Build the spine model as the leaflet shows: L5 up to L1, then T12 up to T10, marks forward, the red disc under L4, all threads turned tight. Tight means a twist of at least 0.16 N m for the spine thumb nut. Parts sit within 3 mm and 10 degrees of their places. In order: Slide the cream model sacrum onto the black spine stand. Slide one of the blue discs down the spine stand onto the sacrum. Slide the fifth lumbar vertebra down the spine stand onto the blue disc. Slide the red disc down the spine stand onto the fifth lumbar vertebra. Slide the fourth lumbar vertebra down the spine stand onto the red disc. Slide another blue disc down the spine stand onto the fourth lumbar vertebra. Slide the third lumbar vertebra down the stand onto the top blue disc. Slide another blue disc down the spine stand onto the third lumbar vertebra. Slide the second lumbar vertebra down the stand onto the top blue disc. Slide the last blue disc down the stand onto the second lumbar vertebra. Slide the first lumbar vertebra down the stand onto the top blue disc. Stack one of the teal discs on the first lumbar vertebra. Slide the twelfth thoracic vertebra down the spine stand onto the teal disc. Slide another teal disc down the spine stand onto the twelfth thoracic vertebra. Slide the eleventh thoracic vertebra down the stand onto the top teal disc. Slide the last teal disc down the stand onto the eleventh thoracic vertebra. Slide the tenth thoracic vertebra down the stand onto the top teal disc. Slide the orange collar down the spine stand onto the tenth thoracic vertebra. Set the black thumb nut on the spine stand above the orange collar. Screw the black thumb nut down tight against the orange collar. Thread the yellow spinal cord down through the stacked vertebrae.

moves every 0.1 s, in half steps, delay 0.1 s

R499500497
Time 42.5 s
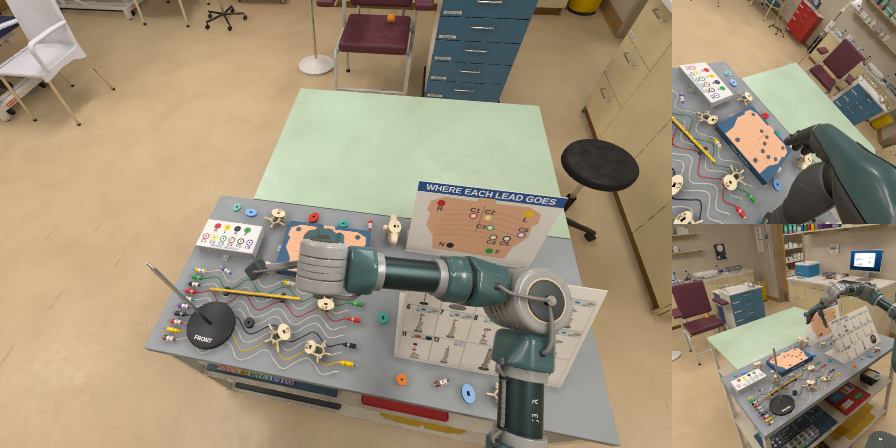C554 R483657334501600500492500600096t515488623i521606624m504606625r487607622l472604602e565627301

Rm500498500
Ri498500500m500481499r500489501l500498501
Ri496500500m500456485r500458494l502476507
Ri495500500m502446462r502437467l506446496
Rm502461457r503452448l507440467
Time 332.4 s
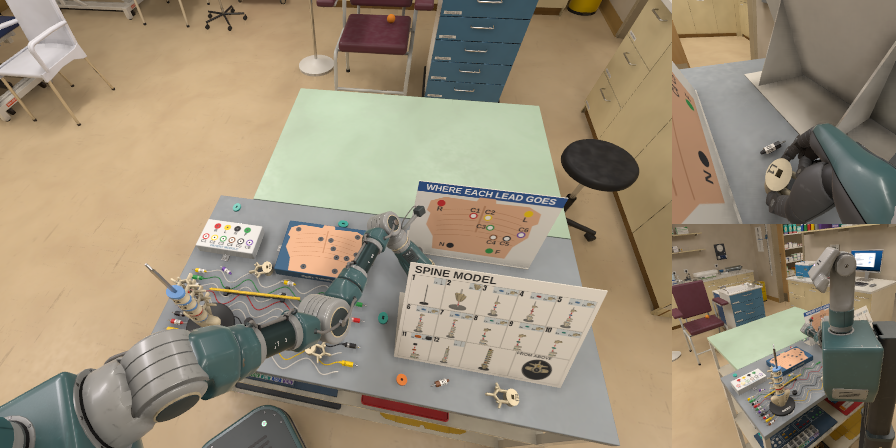C554 R559733374544587523545501411022t515521624i516572626m506544567r491540560l479539554e482682315

Rm500500497r499501498
R499496497m500501498l500501499
R499488497
R499480497m500501499r500501499l500501499
R499466497
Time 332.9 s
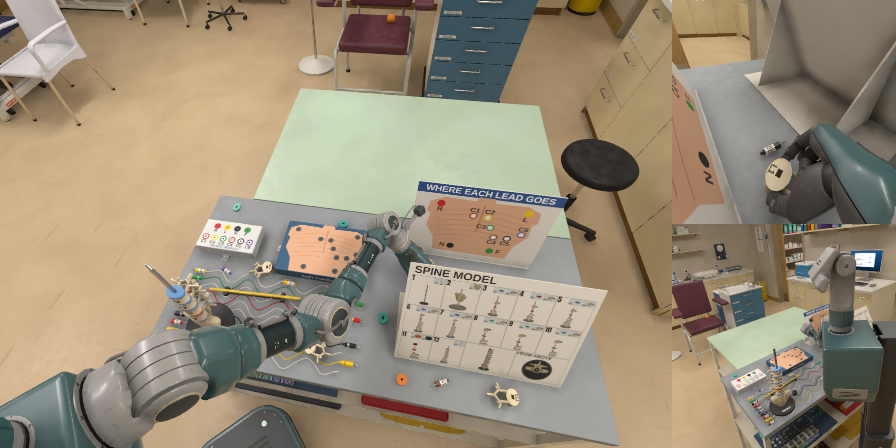C554 R559732374544587523545501411022t515521624i516572626m506545563r490541557l479540552e482682315

R497452497500496500500
R495432496501488498500r500501499l500501499
R489422496501478498500
R475418498500464500500e521510442
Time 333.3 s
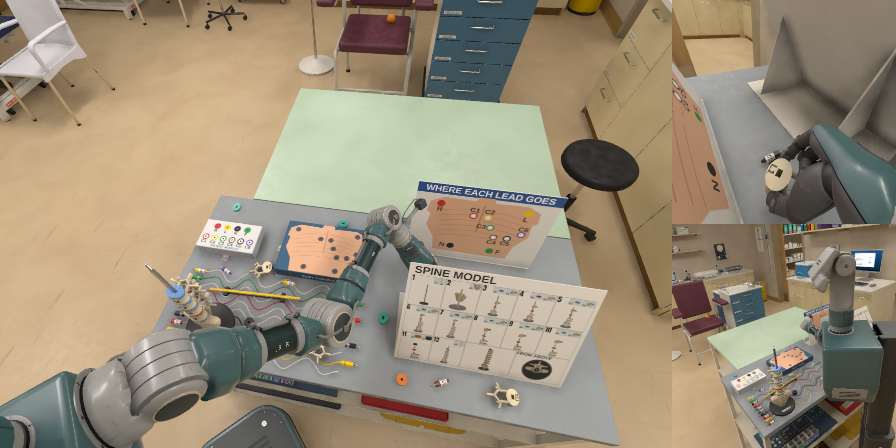C554 R558721374543586526550501413023t515521624i516572626m506545563r490542556l478541551e485683308

R457422500500452500500e521514431
R436428504501440498500e514518422
R417438508501432498500e508520421
R400446512500428500500e505516424
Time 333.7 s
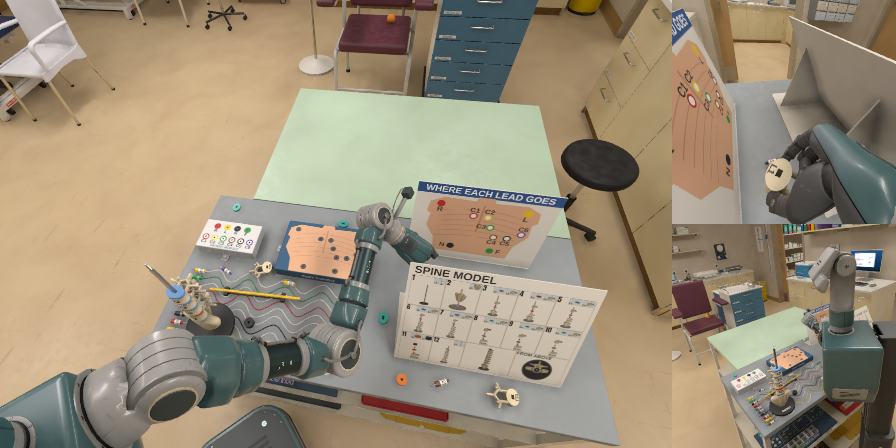C554 R549708375534586537573501432023t515521624i516572626m506545563r490542556l478542550e488686297

R393454513500426500500e503510432
R390456516500426500500e505502439
R387456517502426501500e506498448
R387456519502426501500e510492459
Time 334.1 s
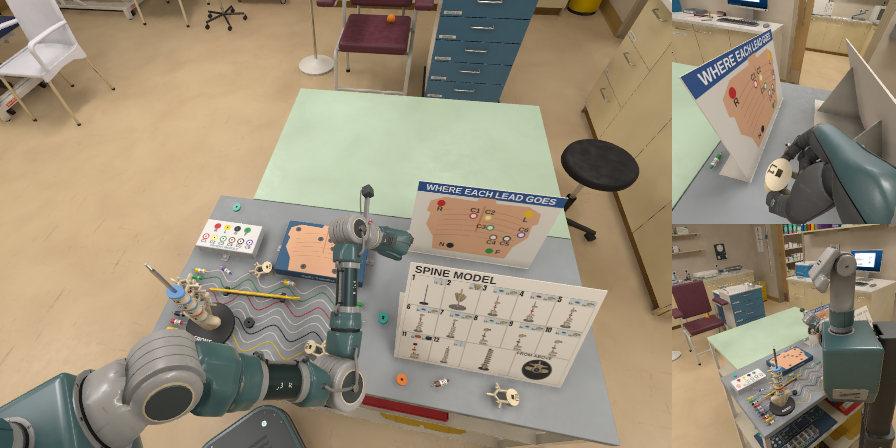C554 R527698378512587549597500477023t515521624i516572626m506545563r490542556l478542550e489688282

R387458519502424501500e513488468
R389458520502424501500e517484479
R386456521502426501500t503521495r500501500e518480492
R385456523502426501500e522476505
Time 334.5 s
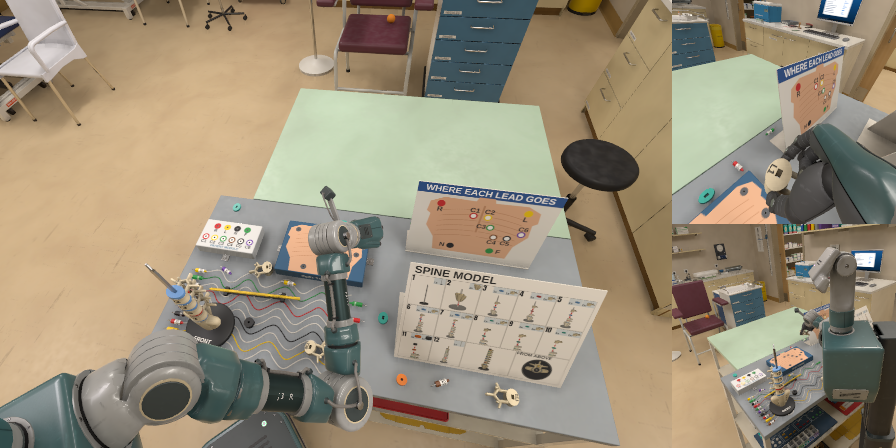C554 R503690381486587548596500529023t515521624i516572626m506545563r490542556l478542550e491686275

R385454523502426501500
R388454515502424501500
R387452506502424501500
R390450495501426503500
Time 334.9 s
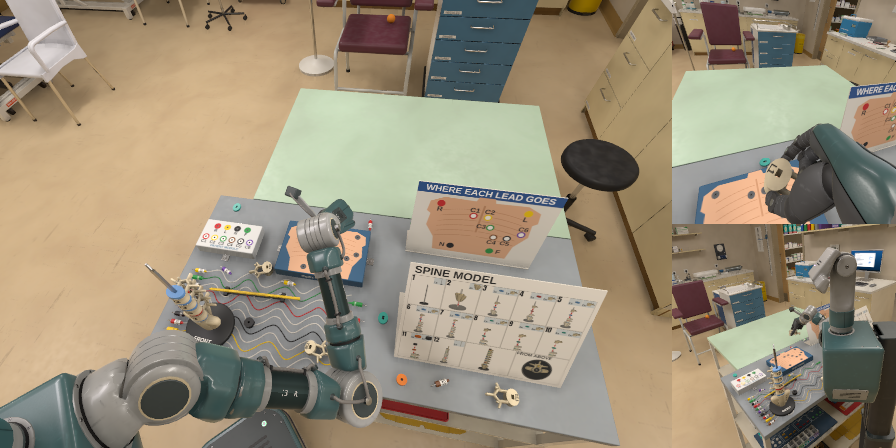C554 R479681384464587535568499573023t516521624i516572626m506545563r490543556l478542550e496681277

R392446485499426502500
R394444475500426500500
R393444466502426501500
R393444459501426503500e514466546
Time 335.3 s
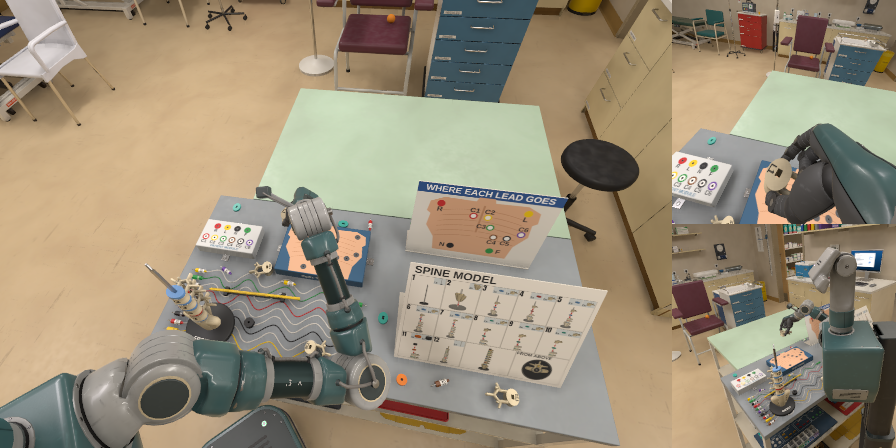C554 R457671379452587512523500597023t516521624i516572626m506545563r490543556l478542550e500675284

R395444456501424503500
R396444452499424502500
R397444450499426502500
R396442447499426502500
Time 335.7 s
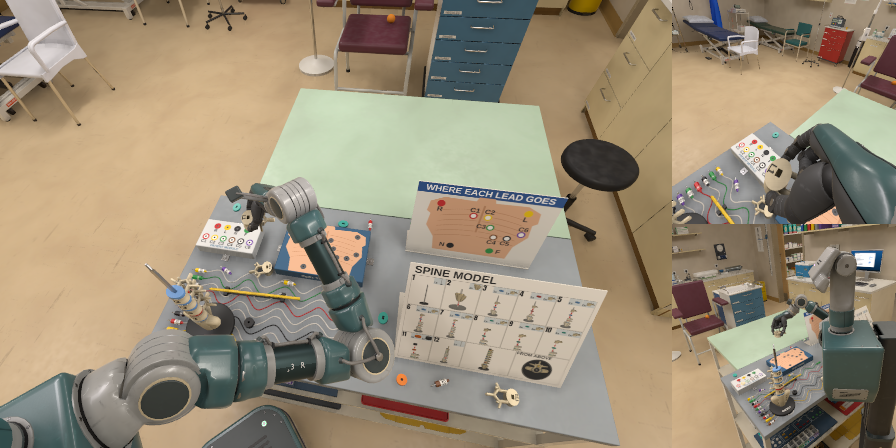C554 R436661369453587486471499596023t516521624i516572626m506545563r490543556l478542550e502668295

R395442445499426502500
R396444443499426502500e501410582
R396444443499426502500e497388583
R398446444499428502500e486370583
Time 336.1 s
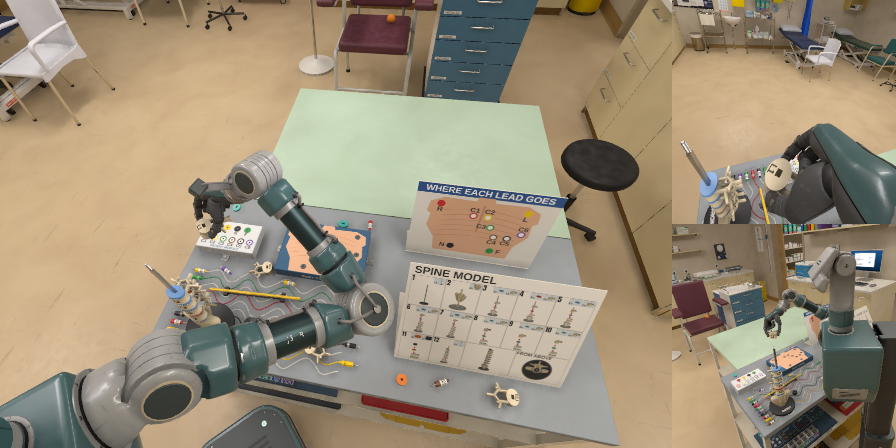C554 R416650356467587464427500568023t516521624i516572626m506545563r490543556l478542550e502653312

R401446445501432503500e476354575
R415454453501444503500e466356557
R430462459499454502500e463378543
R451472472499468502500e463418533
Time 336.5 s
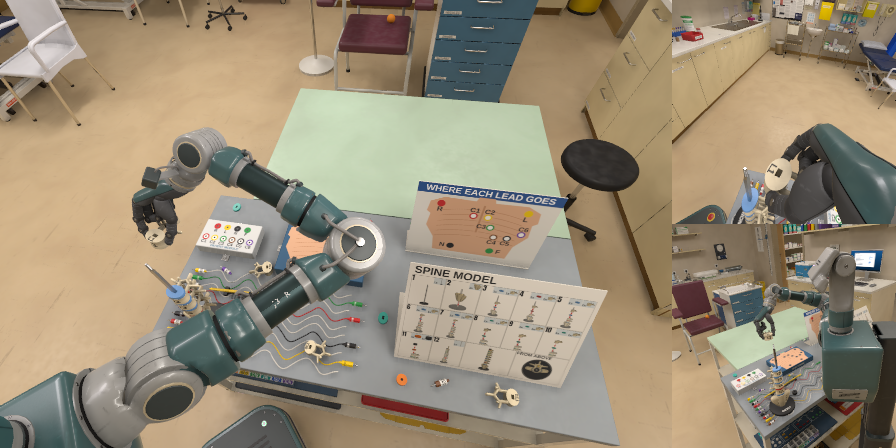C554 R398641344488587453404501526023t516521624i516572626m506545563r490543556l478542550e498624327

R466480482499478502500
R484488491
hold
hold
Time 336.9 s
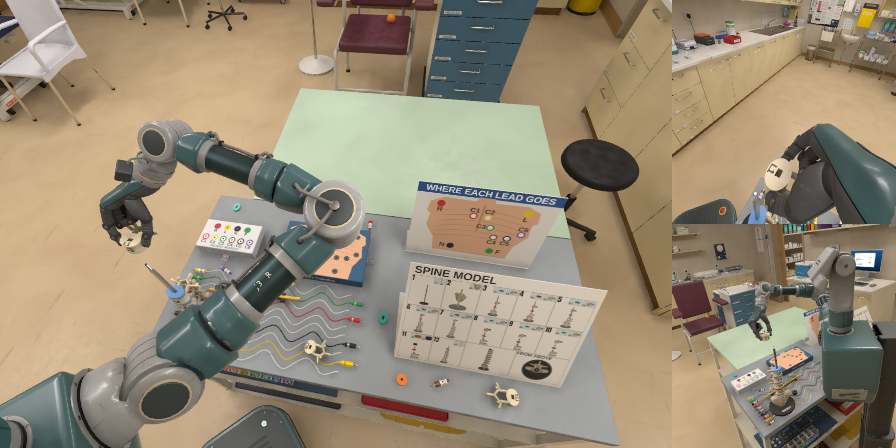C554 R391637340496587451400500509023t516521624i516572626m506545563r490543556l478542550e491611332

R499498497
hold
R502502490500498500500
R507506481
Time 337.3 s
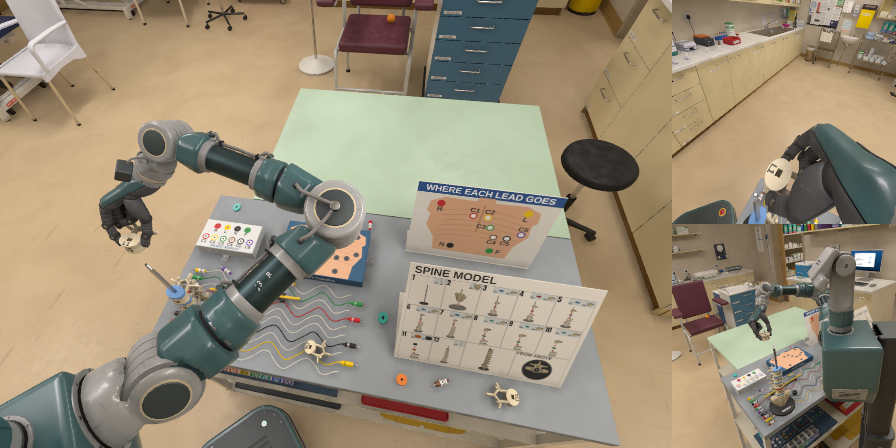C554 R391637340495587450400500509023t516521624i516572626m506545563r490543556l478542550e492611332

R516512470500496500500
R520516467500494500500
R516514472
R507510483
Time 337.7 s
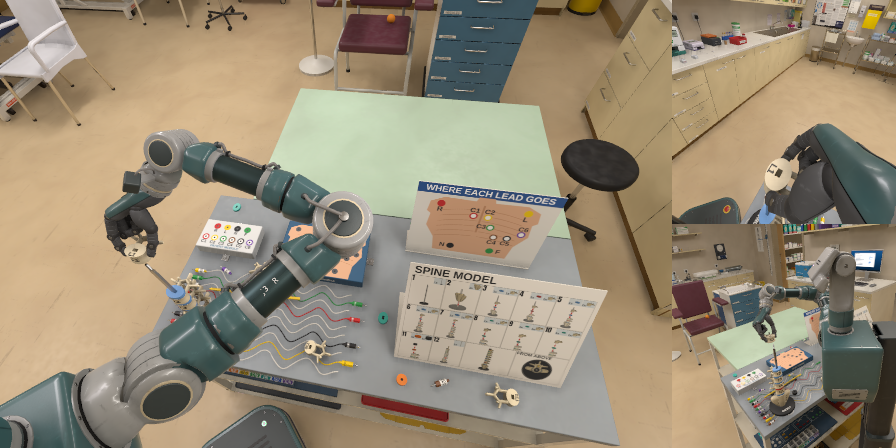C554 R395640335497587450400500506023t516521624i516572626m506545563r490543556l478542550e494616330

R501504492
R500502496
hold
hold
hold
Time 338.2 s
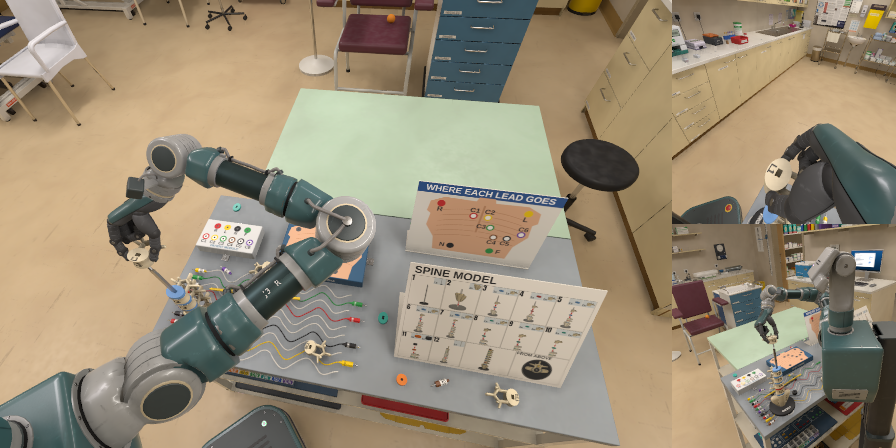C554 R396641334497587450400500506023t516521624i516572626m506545563r490543556l478542550e495618329

R500500496
R500502494
R500504496
R500506496
R499510497
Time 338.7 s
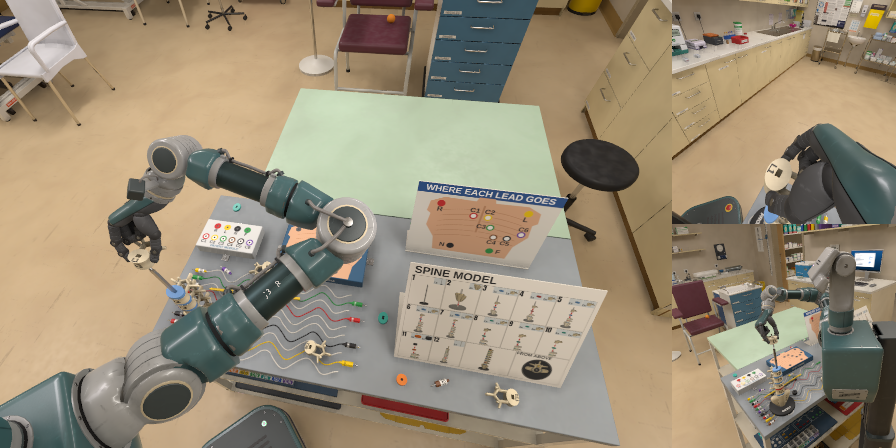C554 R396641333497587450400500506023t516521624i516572626m506545563r490543556l478542550e495619329

R499512497
R499512497
R497510497
hold
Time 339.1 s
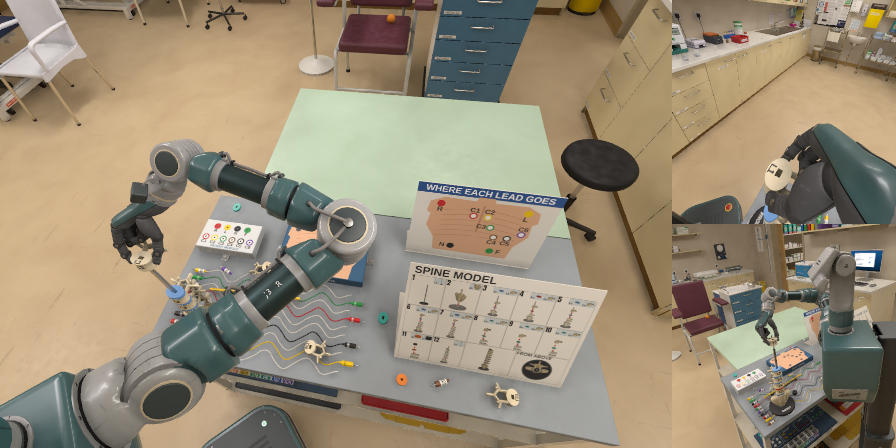C554 R396644333497587450400500506023t516521624i516572626m506545563r490543556l478542550e496619329

hold
hold
R500504496
R500512496
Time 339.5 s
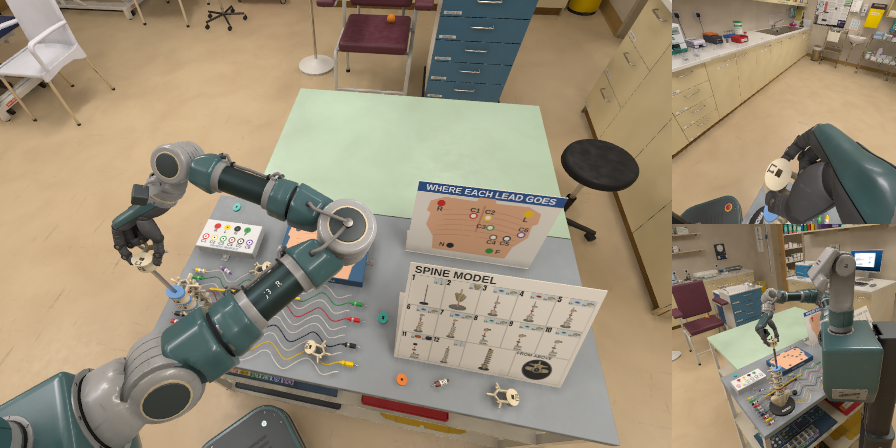C554 R396645333497587450400500506023t516521624i516572626m506545563r490543556l478542550e496619329

R499524497
R499534497
R499552497
R499568497
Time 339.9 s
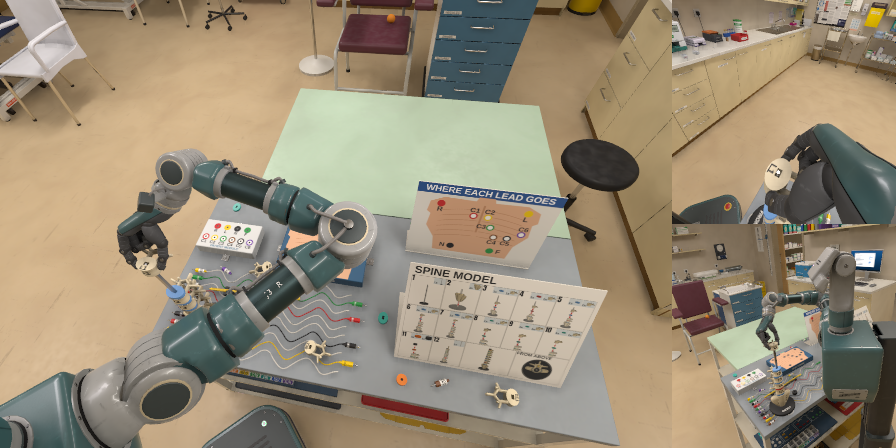C554 R396650333497587450400500506023t516521624i516572626m506545563r490543556l478542550e496621328

R501586498
R501596498
R499590497
R498572499
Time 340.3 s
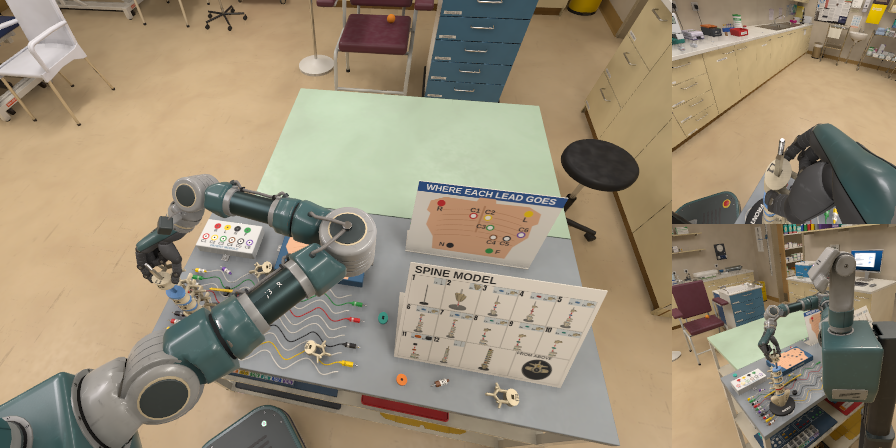C554 R396668333497586449400500505022t517521624i516572626m506545563r490543556l478542550e497625328

R498546499
R498524499
Rt499521495
R501502498
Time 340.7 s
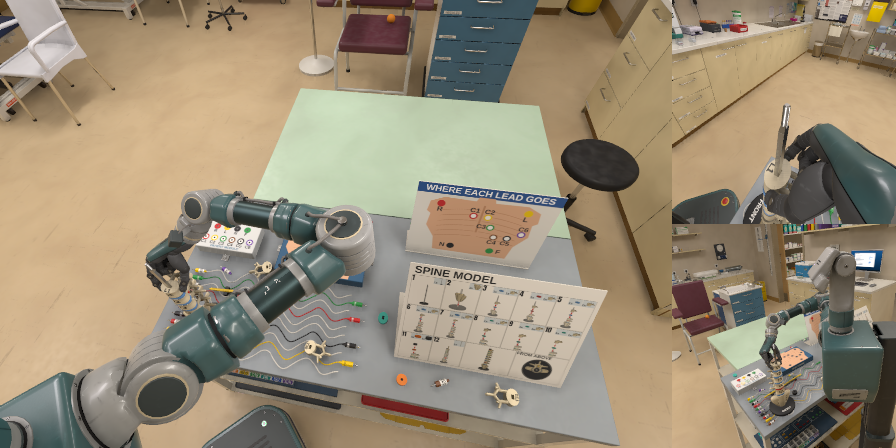C554 R395676333497586450400500505022t518521624i516572626m506545563r490543556l478542550e496625329

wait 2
R499498497t499516497i501483496
Rt499505499i500494499
R499496497t500499500i500501500
R499496497t500499500i501501500
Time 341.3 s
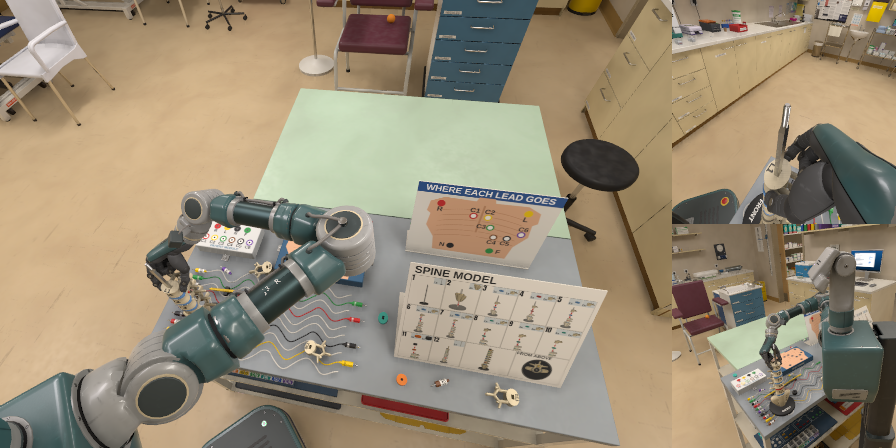C554 R396676333497586450400500505024t517520624i516573626m506545563r490543556l478542550e496625328

R499490497t500499500i501502500
R499484497t500498500i500502500
R500474504t500495500i500505500m500499502r500499501l500499501
R501466513t499495500i499504500m500499505r500500503l500499503
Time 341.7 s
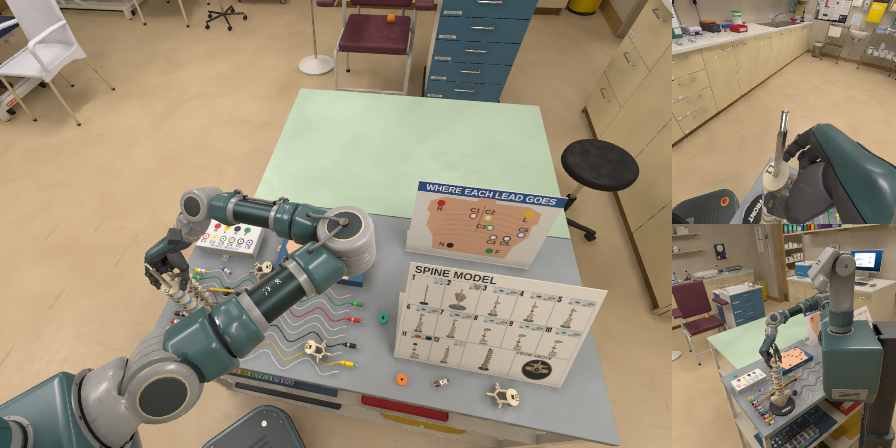C554 R396674333497586450400500505027t517518624i516576626m506545563r490543556l478542550e496625328

R501460530t498497500m500498507r500499504l501498506
R502458544m500499507r500497504l500500504
R501464550m500500506r500498505l500500502
R502472548r499500504l500500502
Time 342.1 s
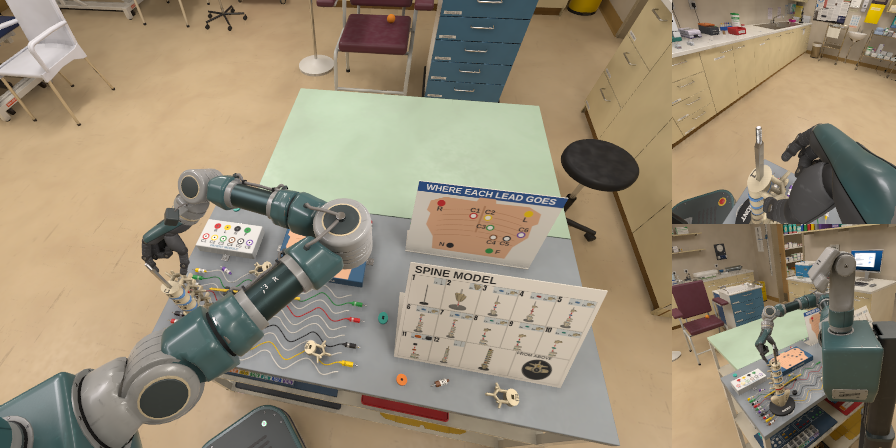C554 R396666341497587450400500506032t516514624i516579626m506543571r490540561l478540556e495621330

R502482538r500501503
R501488524m500500501r500500502e493496508
R501494509l500500502e496506505
Rr500499501e500502500
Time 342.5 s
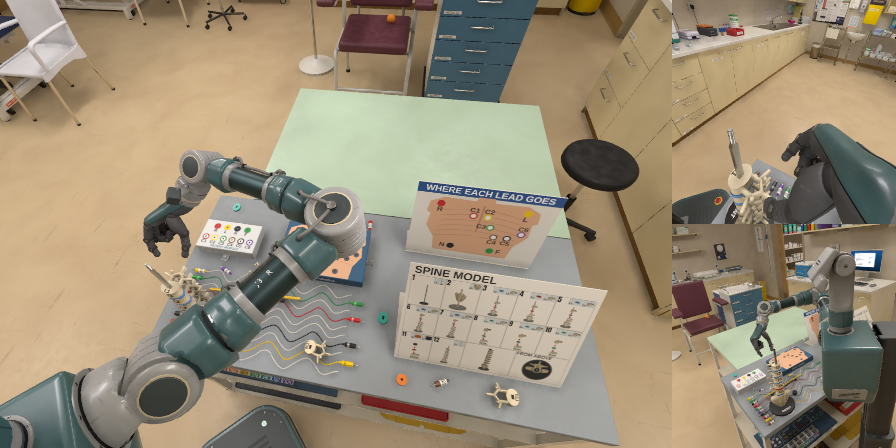C554 R396663349497586450400500505032t515514624i515579626m506543574r490541565l478540558e492617332

Rr500500501l501500501
R499498497r500500501
hold
R499500497t499497500i499504500l500499500
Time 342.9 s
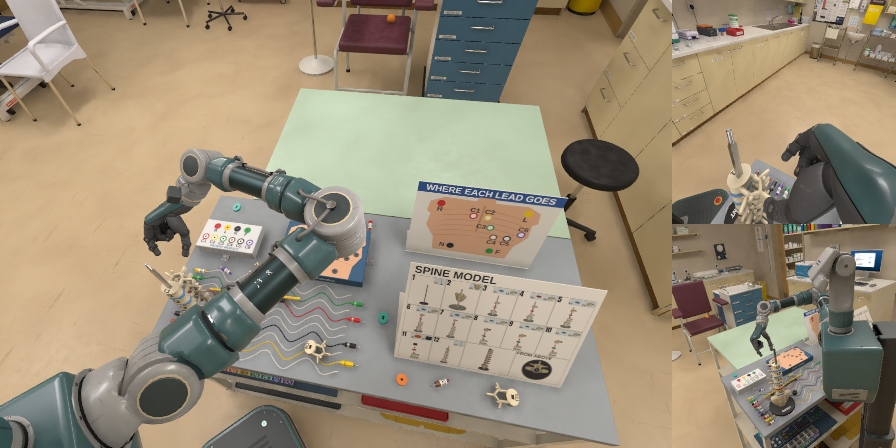C554 R396663349497586450400500506032t515514624i515579626m506543574r490540566l479540559e492617332

Rt499489501i499513501
Rt500481500i500520499
Rt500479498i500520497
Rt501485498l500500501
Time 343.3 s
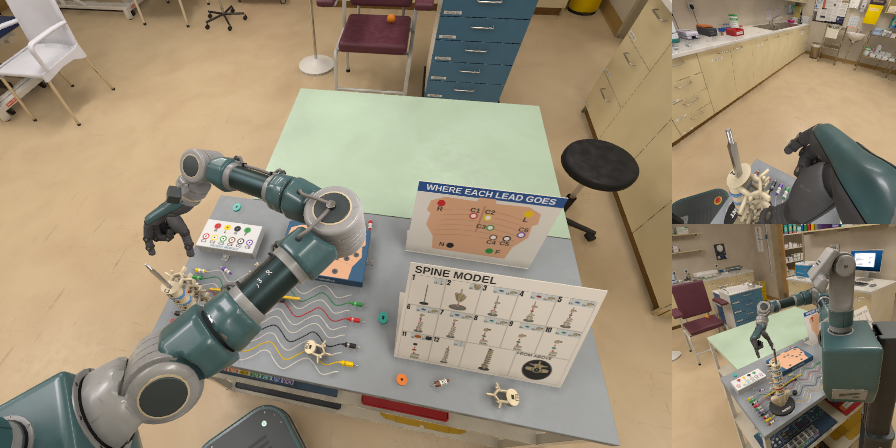C554 R396663349497586450400500506056t515499625i515597626m506543574r490540566l479539559e492617332

Ri500506499
hold
hold
R509504504502504501500t499507501i500498501
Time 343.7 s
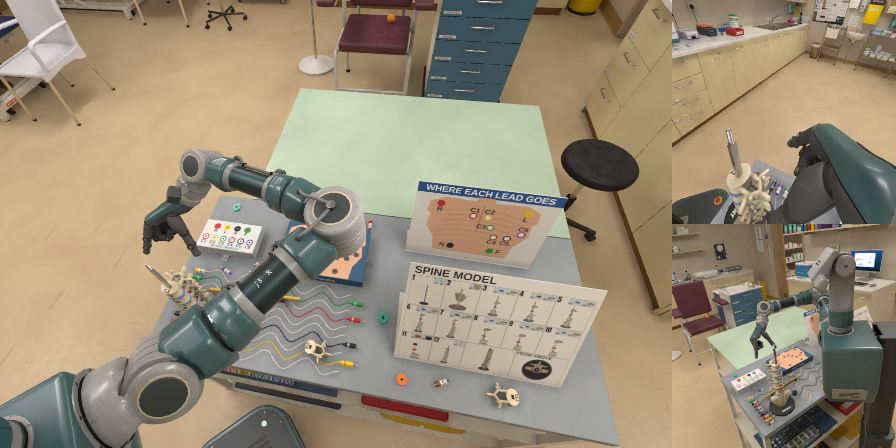C554 R396663349497586450400500506071t516488623i515605624m506543574r490540566l478539560e492617332

R522510511500508500500t499512501i500494501
R539520522500516500500t500514500i500488501
R553528534500524500500t500512495i500487498
R570538545500532500500t500511489i500488492
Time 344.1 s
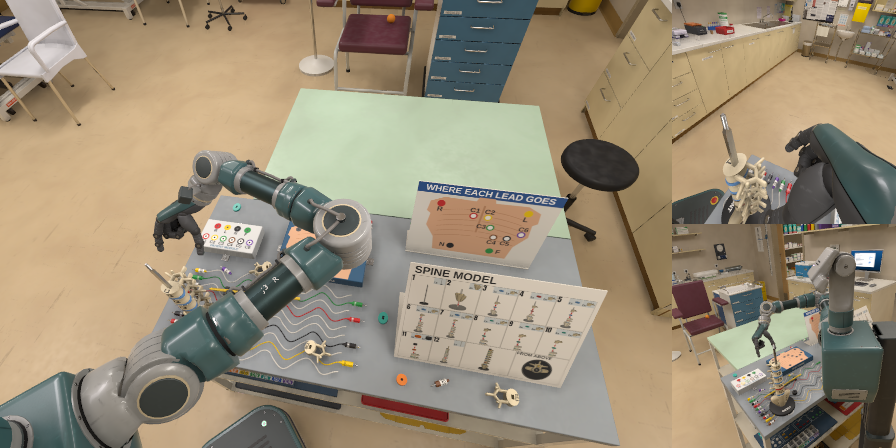C554 R402666353493587451401500513051t515502624i515594625m506543574r490540566l478539560e495622330

R584546553500538500500t501511484i501488484e535594439
R594550561501542498500t501508493i500494494e527588438
R599554564499542497500t500506500i501493496m500500498r500500498l501500498
R599554566500542500500t500501497i501498495m500501500r499500500l501500500
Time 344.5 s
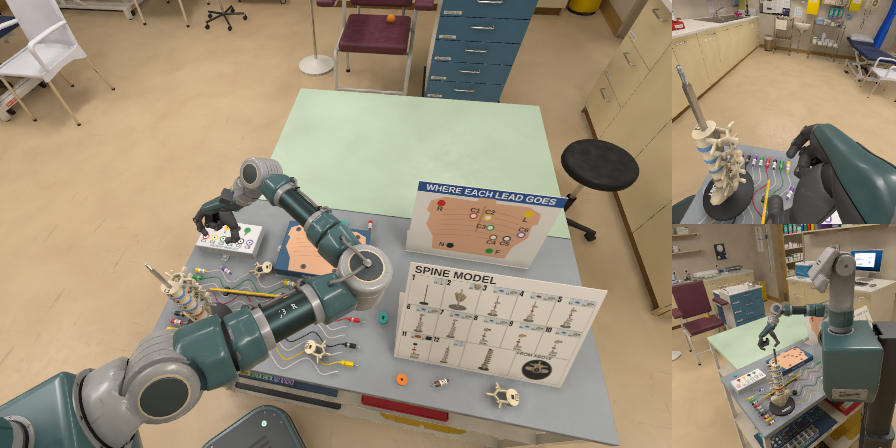C554 R418675365480586454408499540032t516515611i515580614m506543574r490540566l478539560e502640318

R599554564501544498500t499501498i500499499m500501500r500500499l501500500
R599554564501544498500t500506497i500496500m500500498r500500498l500501498e507534462
R597552565501544498500t500499499i500501499m500499501r500500501l500500501e505522472
R588552566501544498500t500500501i500497497m500499500r500501500l500500499e502514484
